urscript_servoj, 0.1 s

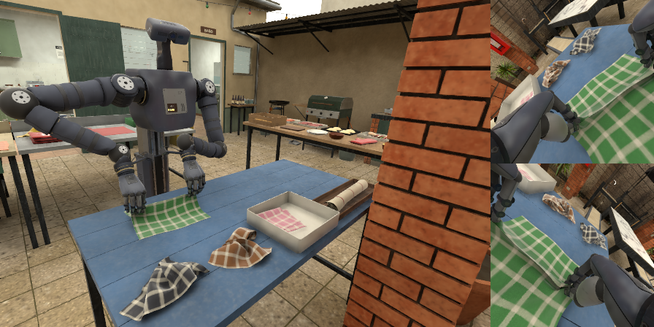R joints 38 86 -97 137 -8 -56 102, 311 -325 55, 2 0 -100, 99 -15 2, 0, tips 16 39 124, 22 52 126, 4 52 126, -13 47 122, -28 49 109. L joints 22 0 -69 107 -7 -90 50, 364 -126 68, -1 0 -100, -94 35 0, 0, tips 14 -42 124, 22 -50 126, 7 -50 125, -13 -47 121, -28 -49 109. Torso joints 763. Base. Camera 1105 -740 529, -57 75 -32, 79 62 4
servoj([0.6624, 1.5031, -1.6901, 2.3941, -0.1419, -0.9853, 1.7851]) # right
rq_move(255) # right
set_thumb([0.016, 0.039, 0.124]) # right
set_index([0.022, 0.052, 0.126]) # right
set_middle([0.004, 0.052, 0.126]) # right
set_ring([-0.013, 0.047, 0.122]) # right
set_little([-0.028, 0.049, 0.109]) # right
servoj([0.3802, 0.0080, -1.2091, 1.8673, -0.1272, -1.5733, 0.8751]) # left
rq_move(255) # left
set_thumb([0.014, -0.042, 0.124]) # left
set_index([0.022, -0.050, 0.126]) # left
set_middle([0.007, -0.050, 0.125]) # left
set_ring([-0.013, -0.047, 0.121]) # left
set_little([-0.028, -0.049, 0.109]) # left
set_torso([0.763])
set_base([0.000, 0.000, 0.0000])

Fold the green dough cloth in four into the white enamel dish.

servoj([0.6743, 1.5312, -1.6744, 2.4250, -0.1094, -0.9849, 1.7605]) # right
set_thumb([0.021, 0.078, 0.102]) # right
set_index([0.018, 0.027, 0.114]) # right
set_middle([0.005, 0.040, 0.120]) # right
set_ring([-0.013, 0.048, 0.122]) # right
servoj([0.3819, 0.0077, -1.2049, 1.8854, -0.1244, -1.5918, 0.8697]) # left
set_thumb([0.021, -0.079, 0.101]) # left
set_index([0.018, -0.026, 0.113]) # left
set_middle([0.005, -0.039, 0.119]) # left
set_ring([-0.013, -0.046, 0.121]) # left
set_little([-0.028, -0.050, 0.109]) # left
set_base([0.000, 0.000, -0.0001])
